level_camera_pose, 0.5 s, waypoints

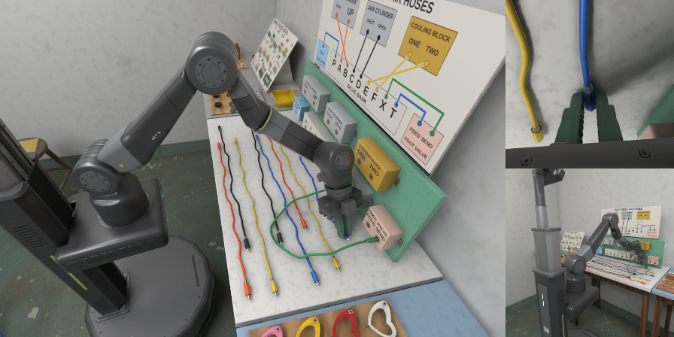R 256 622 411, 23 90 -38, 92 -6 40, 12. Base. Camera 1439, 0 68 74, 100 0 0
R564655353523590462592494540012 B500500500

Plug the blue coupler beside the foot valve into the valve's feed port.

R557635357527595485560496580000
